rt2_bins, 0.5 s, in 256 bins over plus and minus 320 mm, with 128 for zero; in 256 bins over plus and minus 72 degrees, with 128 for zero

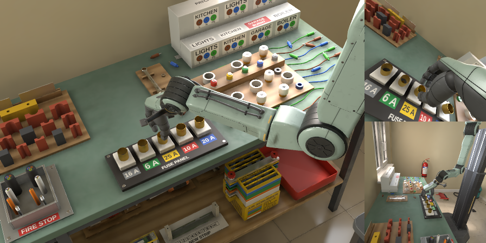R 521 241 76, 0 0 -100, 100 -3 0, 24, tips 20 34 148, 31 76 150, 8 77 150, -14 52 67. Base. Camera -283 536 975, 64 -29 -71, -47 -88 -6

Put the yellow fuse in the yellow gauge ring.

0 134 113 152 128 128 129 189 128 128 128 128 128 128 128 128 128 128 127 133 128 128 128
